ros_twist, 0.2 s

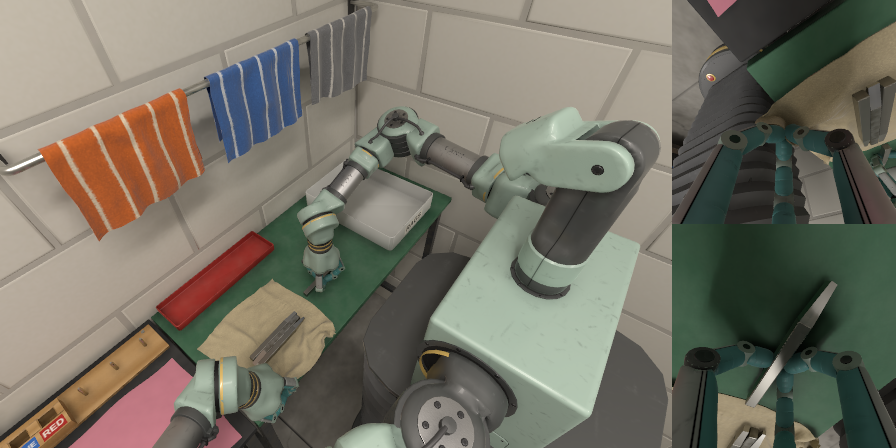R 447 -45 819, 0 0 -100, -100 0 0, 8, tips 0 -20 132, 6 5 131, -6 5 132. L 318 237 849, -5 -37 -93, 100 -2 -4, 0, tips 0 9 144, 5 -3 142, -5 -3 141. Base. Camera 49 362 1625, 45 -53 -72, -78 -62 -3

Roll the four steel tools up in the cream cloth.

right_twist: {linear: {x: 0.000, y: 0.001, z: 0.006}, angular: {x: 0.00, y: 0.00, z: 0.00}}
right_gripper: {position: 0.000}
right_thumb: {thumb_x: 0.000, thumb_y: 0.000, thumb_z: 0.000}
right_index: {index_x: -0.005, index_y: -0.007, index_z: -0.001}
right_middle: {middle_x: 0.000, middle_y: 0.000, middle_z: 0.000}
left_twist: {linear: {x: 0.000, y: 0.000, z: 0.000}, angular: {x: 0.00, y: 0.00, z: 0.00}}
left_gripper: {position: 0.027}
left_thumb: {thumb_x: 0.000, thumb_y: 0.000, thumb_z: 0.000}
left_index: {index_x: 0.000, index_y: 0.000, index_z: 0.000}
left_middle: {middle_x: 0.000, middle_y: 0.000, middle_z: 0.000}
cmd_vel: {linear: {x: 0.000, y: 0.000}, angular: {z: 0.00}}
